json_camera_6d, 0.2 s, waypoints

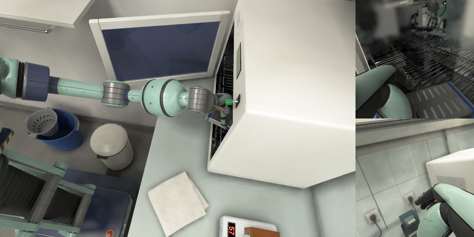R -149 365 170, 69 1 72, 57 61 -55, 96, tips 15 -12 123, 21 106 124, 4 106 125, -13 107 122. L 190 -6 721, 38 64 67, -46 76 -46, 75, tips 15 -2 126, 20 -93 127, 3 -92 126, -12 -93 121. Camera 723, 6 -52 -85
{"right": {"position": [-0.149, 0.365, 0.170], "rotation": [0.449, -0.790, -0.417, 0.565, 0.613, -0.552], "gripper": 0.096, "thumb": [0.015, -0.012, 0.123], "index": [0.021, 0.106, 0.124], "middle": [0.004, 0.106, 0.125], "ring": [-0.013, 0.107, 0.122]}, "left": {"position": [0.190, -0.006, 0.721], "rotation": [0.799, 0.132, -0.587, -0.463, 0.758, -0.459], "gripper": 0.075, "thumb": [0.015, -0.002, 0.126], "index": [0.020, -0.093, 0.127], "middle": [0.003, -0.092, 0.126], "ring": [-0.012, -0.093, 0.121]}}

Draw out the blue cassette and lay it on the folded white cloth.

{"right": {"position": [-0.149, 0.366, 0.170], "rotation": [0.448, -0.790, -0.419, 0.565, 0.613, -0.552], "gripper": 0.096, "thumb": [0.015, -0.012, 0.123], "index": [0.021, 0.106, 0.124], "middle": [0.004, 0.106, 0.125], "ring": [-0.013, 0.107, 0.122]}, "left": {"position": [0.190, -0.007, 0.720], "rotation": [0.799, 0.132, -0.586, -0.462, 0.758, -0.459], "gripper": 0.061, "thumb": [0.014, -0.028, 0.126], "index": [0.020, -0.083, 0.128], "middle": [0.004, -0.077, 0.124], "ring": [-0.012, -0.092, 0.121]}}
